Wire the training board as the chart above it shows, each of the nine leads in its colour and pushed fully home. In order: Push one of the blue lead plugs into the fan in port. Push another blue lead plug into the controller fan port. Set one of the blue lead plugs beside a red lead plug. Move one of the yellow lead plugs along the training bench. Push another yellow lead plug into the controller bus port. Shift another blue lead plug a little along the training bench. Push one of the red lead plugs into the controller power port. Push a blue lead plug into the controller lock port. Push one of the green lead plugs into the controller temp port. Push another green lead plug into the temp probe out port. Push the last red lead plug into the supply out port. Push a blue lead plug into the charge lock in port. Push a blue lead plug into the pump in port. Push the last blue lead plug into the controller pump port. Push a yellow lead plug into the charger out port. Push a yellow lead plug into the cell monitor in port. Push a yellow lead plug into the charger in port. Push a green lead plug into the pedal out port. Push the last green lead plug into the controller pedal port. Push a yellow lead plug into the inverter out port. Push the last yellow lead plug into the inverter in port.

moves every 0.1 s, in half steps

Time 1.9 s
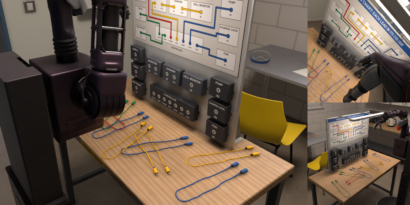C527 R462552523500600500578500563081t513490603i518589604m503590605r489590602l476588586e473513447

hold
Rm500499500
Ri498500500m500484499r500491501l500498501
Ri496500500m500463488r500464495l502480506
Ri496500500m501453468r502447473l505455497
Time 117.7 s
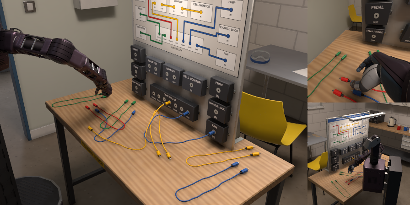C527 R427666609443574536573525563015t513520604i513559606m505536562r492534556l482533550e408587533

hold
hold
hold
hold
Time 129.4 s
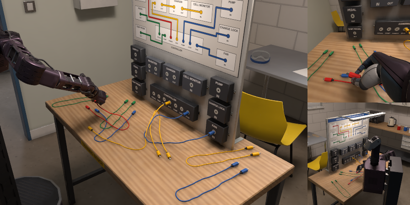C527 R426667585457575551587520544004t514527604i513548605m505538552r491536547l482535543e385598509

hold
hold
hold
R501494502497500499500
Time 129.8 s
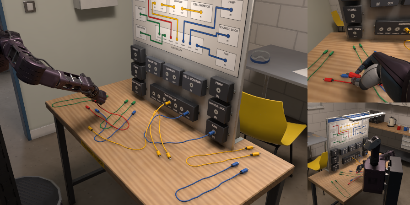C527 R426667586457575550587520545004t514527604i513548605m505538552r491536547l482535543e385598509

R513474502491498497500
R529448506483498493500
R541422519475496487500
R546410532468494485500e537432532
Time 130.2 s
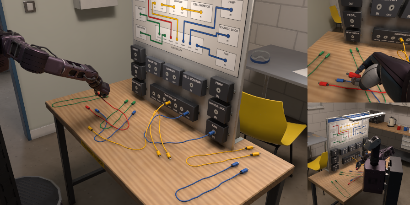C527 R433656587461583539588520544004t514527604i513548605m505538552r491536547l482535543e389588512

R535410558468490485500t501513496i502487495
R522420579471490486500t501515495i503485494
R500440601477490488500t501518494i503483493
R483458612482490491500t502520493i504481492
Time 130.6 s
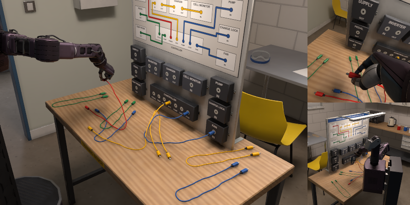C527 R436643599467592522587521546003t513527604i514548605m505538552r491536547l482535543e399581522

R466478613489492497500t503521492i504479490
R455492610494494502500t503522491i505477489
R445506605500498506500
R437514599503502510500
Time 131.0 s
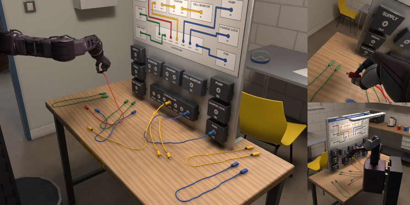C527 R427641623465592516584524548003t513528604i513548605m505538552r491536547l482535543e409585536

R430522591507508515500
R428528583510516520500
R431534568515528527500
R441536548518540530500
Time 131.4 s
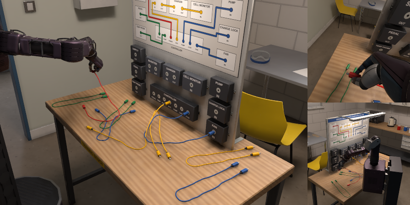C527 R415646637456586526586531541003t513528604i513548605m505538552r491536547l482535543e414591549

R462534520518550530500
R487528493517554528500t502515495i503484493
R509524470514558525500t501509497i502489496
R525520452510560520500
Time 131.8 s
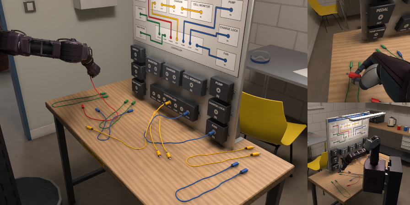C527 R412652637456572554588547510003t513527604i513548606m505538552r491536547l482535543e414591548

R537518438509562514500
R546514425507562510500e478480444
R550510413504560507500
R552506404502560506500
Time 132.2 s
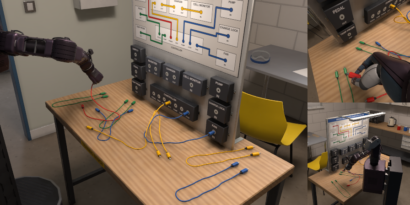C527 R422655623478567571581553476004t513527604i513548606m505538552r491536547l482535543e410587537

R550500399501558502500
R548496397499556498500
R544488398498550494500
R543482396498548492500e453486443
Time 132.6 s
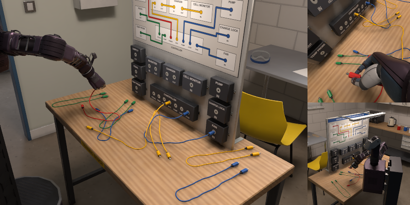C527 R433653602505567574568552449004t513527604i513548606m505538552r491536547l482535543e402581526

R543480396495544491500e451498442
R546482398496540493500t501511497i502488496e449504445
R554484404496530495500t501510497i501489496e458492461
R563486407497520497500
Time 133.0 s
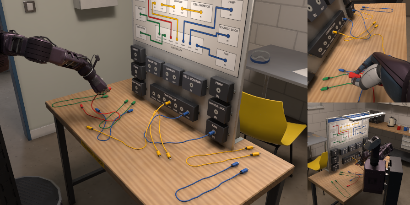C527 R444650582526567569556548432004t513527604i513548606m505538552r491536547l482535543e393580516

R571486413497512497500
R576488415
R579490417
R581490418500500500500t501511497i502488496
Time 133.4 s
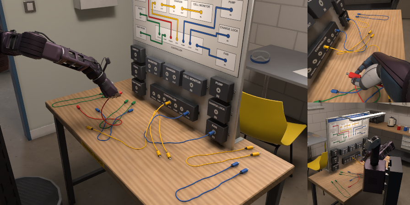C527 R459648565529568568554547430004t513527604i513548606m505538552r491536547l482535543e389575514

R579488419t502514496i503486495
R580488421t502516494i503484493e521496519
R585492423t502518493i503481491e524522516
R585500438t502520492i503479490
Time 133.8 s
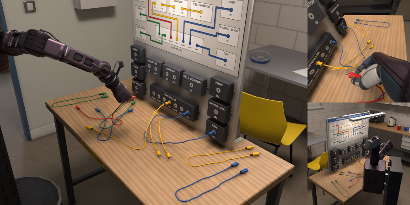C527 R476646549529568568554547430003t513527604i514548605m505538552r491536547l482535543e392574517

R572520488t503522491i504478489
R554542546497500499500
R536554589494500495500
R524554605487502492500
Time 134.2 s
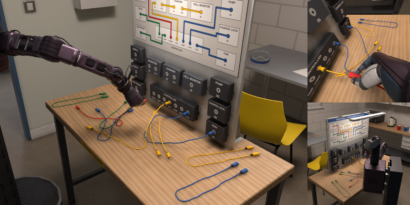C527 R487654557530568567555545429003t513527604i513548605m505538552r491536547l482535543e402582525

R521550602476502482500
R525548595467500475500
R536544589458500467500
R544538587455500464500
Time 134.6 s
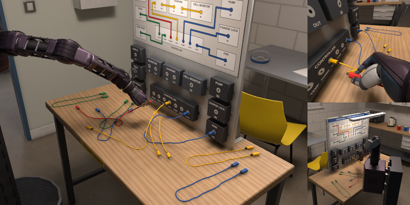C527 R493664574542576549560518422003t513527604i513548605m505538552r491536547l482535543e411589540

R545528578466500471500
R544518562479500481500
R530508535491502490500
hold
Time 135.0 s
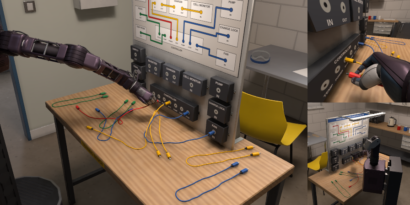C527 R501668584551577539561500421003t513527604i513548605m505538552r491536547l482535543e415599555

Rt502521492i504480491
R496498501t501514495i502486494
Rt501510497i502490496
R499498503e502496512
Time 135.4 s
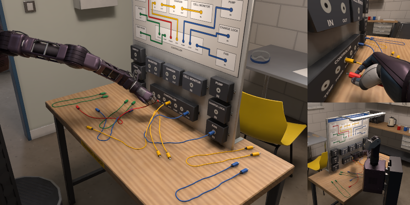C527 R501667584551576539561500420004t513527604i513548605m505538552r491536547l482535543e415599555

R514498510497502503500t501511497i502488496
R532498522492506509500t501512496
R533498525i502487495
R521496521t502515495i503484494
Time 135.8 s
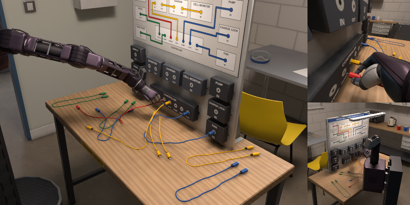C527 R507668588549580535559500419003t513527604i513548606m505538552r491536547l482535543e416602564

R510496512t502517494i503483493
R504496505500500500500t501512496i502488495
R502498508i502487495
R504498511t502515495i503484494
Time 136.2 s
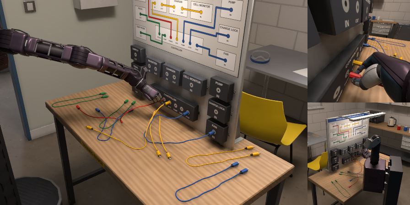C527 R508667589549580535559500419003t512527604i513548605m505538552r491536547l482535543e416604568

R504498513t503518494i503481492
R503498516t504520492i504478490
R503498518500500500500t505522491i503475488
R502500520t506524489i503473485
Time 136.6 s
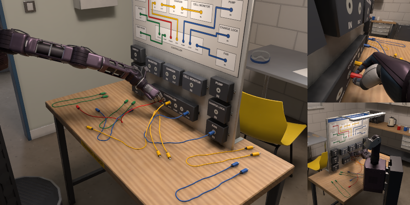C527 R509667589549580535558500419002t510529603i514549606m505538552r491536547l482535543e416605571

R502500520t508524489
hold
hold
hold
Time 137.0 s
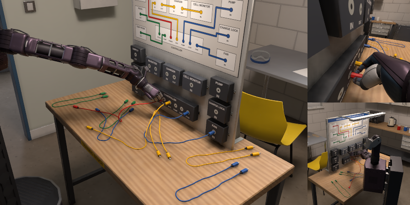C527 R509666590549580534558499418001t510530603i513550606m505538552r491536547l482535543e416606572

hold
R499500509t506514495i503482493
R496500501t501502499i500497499
R498504501t500498500i500501500
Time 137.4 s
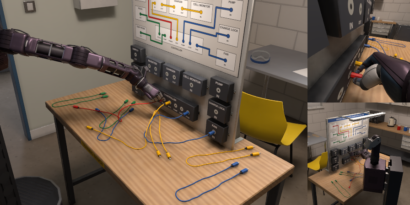C527 R509667590549580535558500419003t510529603i513551606m505538552r491536547l482535543e416605571

R494508502t500497500i500503500
R478508490t501494500i500507499m500500501r500499501l500499501
R463502474t502493501m500497503r500498503l500500502
R466496473t502496501m500500505r500499505l500499503
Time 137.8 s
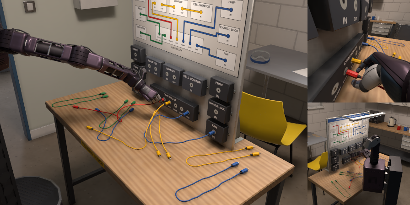C527 R505668587549580535558500419012t511522604i513557605m505536554r492534549l481535544e416603565

R481496487i500501500m500500505l501498505
Ri500499500m500500505r500500502
Rm500500502r500500502l500500502
Rt501500500m500500502l500500502
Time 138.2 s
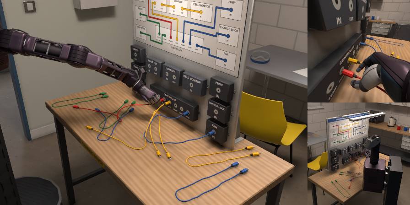C527 R504668587549580535558500419013t512522604i513557605m505536559r492534553l482533548e416601562

R496498501t501504500i500496500m500500503r500500503
R495500504
Ri500496500
Rt500503500i500496500
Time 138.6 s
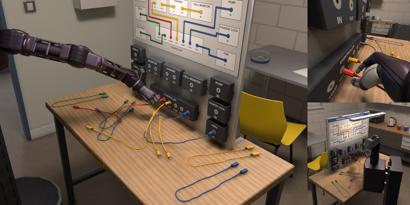C527 R504668587549580535558500419007t513525604i513553605m505536562r492534555l482533550e416601562

Rt500503500i500496500
Rt500503500i500495500
R498496501t500503500i501495500
R503496503t500503500i501495500
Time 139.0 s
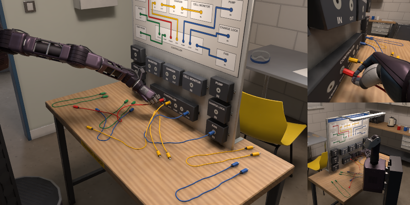C527 R504668587549580535558500419000t513529604i514548606m505536562r492534555l482533550e416601562

R506494506t500503500i501495500
R505496511t500499500i501495499
R507496515t501505498i501493497
R508500518t502513496i502487494m500500498r500500498l500500498
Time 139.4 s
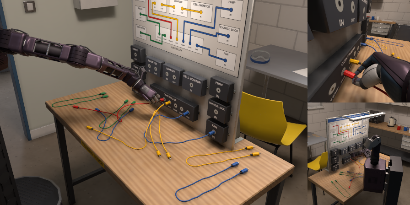C527 R505667588549580535558500419002t510527604i513547606m505536562r492534555l482533550e416602564

R507500517t504520493i503482492m500500497l501500498
Rt507519493r500500498
R504500511t506518494m500500497r500500498l501501498
Ri502480491r500500498
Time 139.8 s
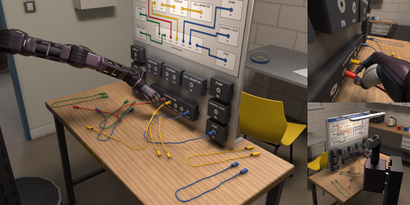C527 R505667588549580534558500419000t508530604i515548606m505536559r492534553l483533548e416603565

Rm500500497r500500498l500500498
hold
Rm500500498r500500498l500500499
R500500508t507514495i502483493
R499498503t506505498i500494497m500500503r500500502l500500501
